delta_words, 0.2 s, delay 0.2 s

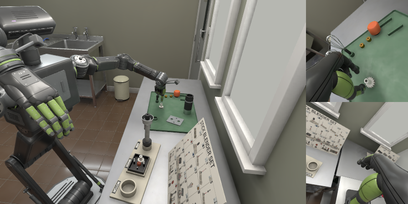R -245 278 359, 0 100 0, 92 0 -39, 96, tips 15 -12 123, 21 106 124, 4 106 125, -13 107 122, -28 104 102. L 86 635 1131, 0 100 0, -3 0 -100, 17, tips 15 -25 124, 15 -69 126, 6 -44 74, -10 -40 66, -21 -39 59. Base. Camera 721, 2 51 86, 100 -3 0

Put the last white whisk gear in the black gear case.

R right 0 tipaway 0 L left 2 down 16 away 5 ccw 2 open 1t500500500i500500500m500500500r500500500l500500500 B500500500
